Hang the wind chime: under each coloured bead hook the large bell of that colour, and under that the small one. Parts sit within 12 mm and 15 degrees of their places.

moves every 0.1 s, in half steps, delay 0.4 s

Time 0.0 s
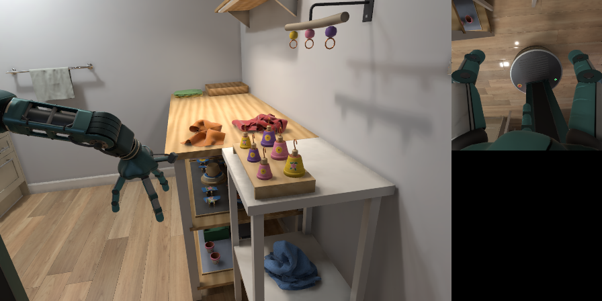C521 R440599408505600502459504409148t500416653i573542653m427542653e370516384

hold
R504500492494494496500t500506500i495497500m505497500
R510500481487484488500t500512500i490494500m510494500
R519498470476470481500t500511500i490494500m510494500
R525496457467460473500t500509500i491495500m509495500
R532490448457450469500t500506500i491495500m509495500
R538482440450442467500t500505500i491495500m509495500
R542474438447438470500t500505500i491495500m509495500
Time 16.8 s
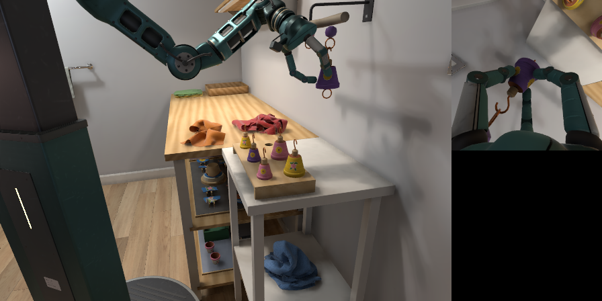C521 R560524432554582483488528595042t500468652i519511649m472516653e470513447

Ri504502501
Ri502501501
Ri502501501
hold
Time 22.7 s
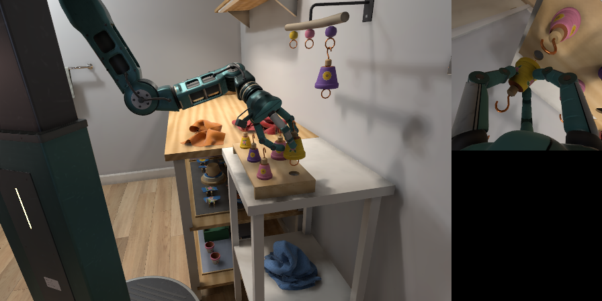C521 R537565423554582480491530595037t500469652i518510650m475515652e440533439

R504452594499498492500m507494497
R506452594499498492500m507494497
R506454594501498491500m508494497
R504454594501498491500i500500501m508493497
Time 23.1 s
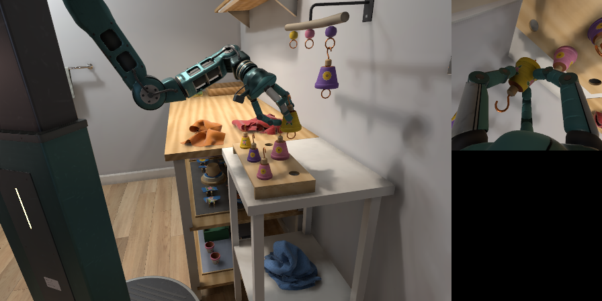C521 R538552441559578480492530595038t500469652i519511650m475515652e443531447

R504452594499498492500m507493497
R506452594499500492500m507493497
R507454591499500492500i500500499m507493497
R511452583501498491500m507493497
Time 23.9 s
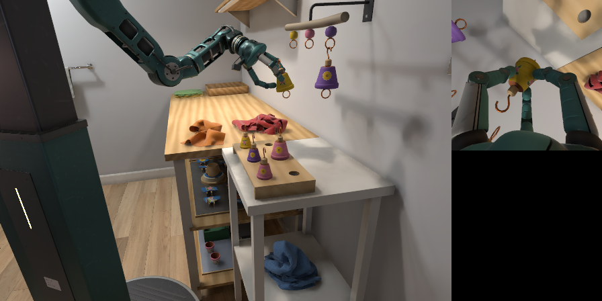C521 R540531482569570480494533594037t500470652i518510650m475515652e452518470

R513488500m507493497
R504496499m507493497
Ri500499500m507493497
Rt500508497m507493497
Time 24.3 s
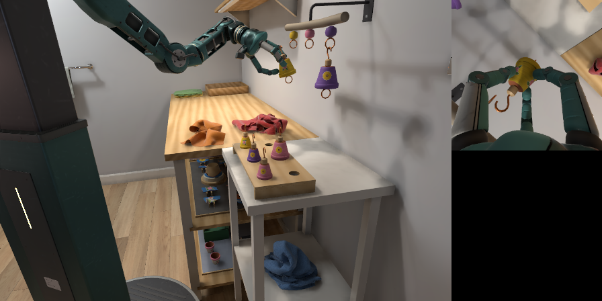C521 R545522492573566481495533594038t500470652i518510649m475515652e456510477

Rm507493497
R502500499m507493497
R515500501498502501500t500507498m507493497
R530500500499504503500m507493497
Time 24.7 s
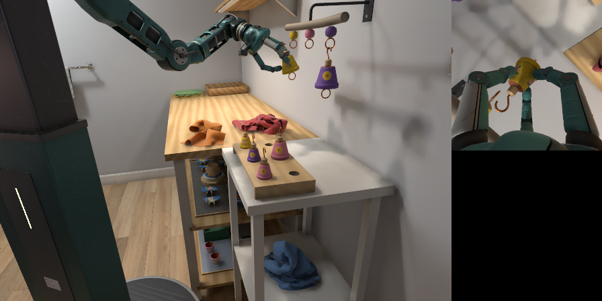C521 R547520492574565482494533594038t500470652i518510649m475515652e457509478

R533500497499504503500m507493497
R525502493m508493497
R513504489499502504500m508493497
R501506485501500508500m508493497
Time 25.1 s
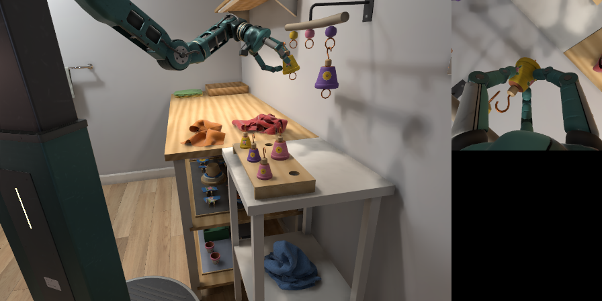C521 R548520493574565481495534594037t500470652i518510649m474515652e458508478

R495506487501500515500m508493497
R493510492501500521500m508493497
R490510497502500523500m508493497
R489508500502500523500m508493497
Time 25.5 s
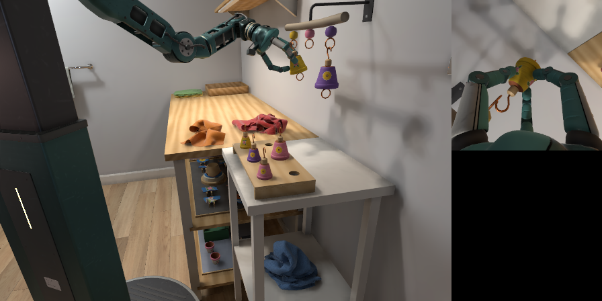C521 R554521491571567478496534594037t500470652i518510649m474515652e462503479

R494504500501500515500m508493497
Rm508493497
Ri499499500m508493497
Rm508493497
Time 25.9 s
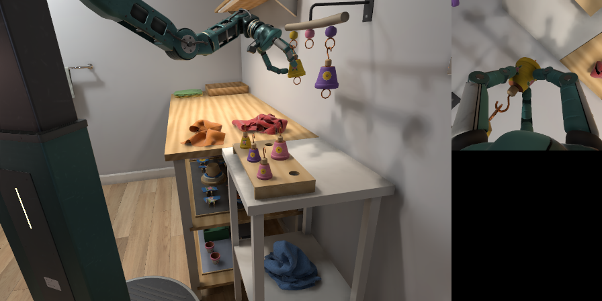C521 R552523489562576479492532594037t500470652i518510649m474515652e465501478

Rt500505498m506494498
Rt500502499i501500500m502498499
Rt500499500m499500500
Rt500499500i502501500m499501500
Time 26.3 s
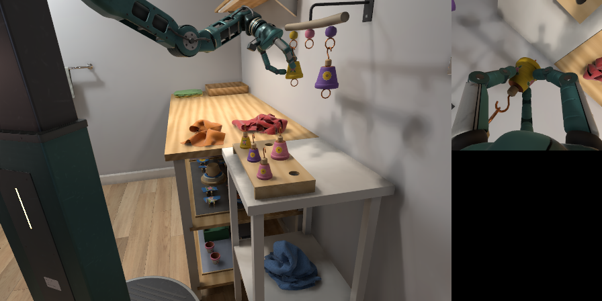C521 R551524489557580480490531594037t500470652i518510649m474515652e466499478

Rt500498500i502501500m499501500
Rt500498500i503502500m498501500
Rt500494500i508504501m495503500
Ri510506502
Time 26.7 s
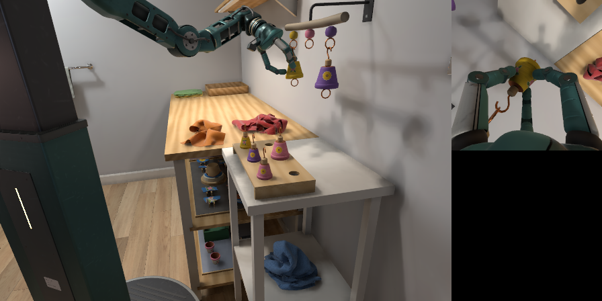C521 R551524489557580480490531594039t500469652i518510649m473515653e466499478

Ri510506502
Rt500499500i507504502
hold
Ri502501501
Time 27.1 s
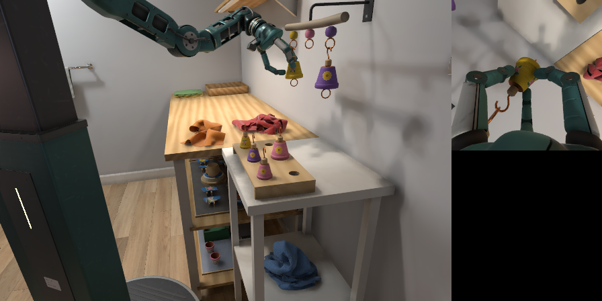C521 R551524489557580480490531594045t500466652i522512650m471517653e466499478

hold
hold
hold
R483500506
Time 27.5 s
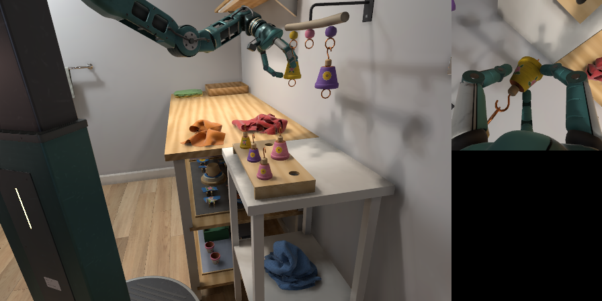C521 R551524489557580480490531594058t500462652i531518652m468519653e466499478

R466500512
R455500516
R450502514
R447522495
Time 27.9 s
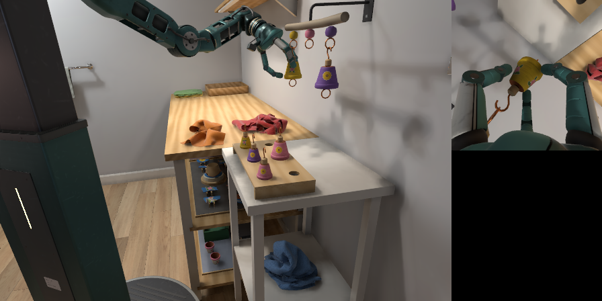C521 R551524489557580480490531594059t500462652i532519653m468519653e466499478

R452544473501502502500
R465560449
R476570434
R483574428501500502500
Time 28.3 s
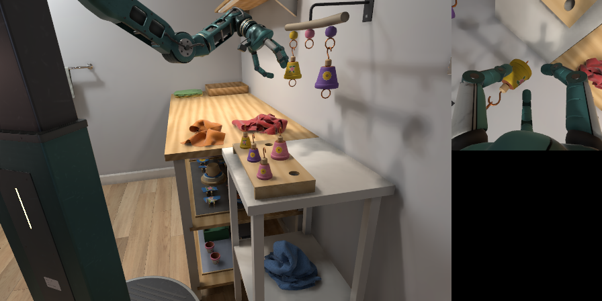C521 R542524492557580480490531594059t500462652i532519653m468519653e461505479

R483574428501502502500
R483574430501502502500
R483574430
R484570431501502502500
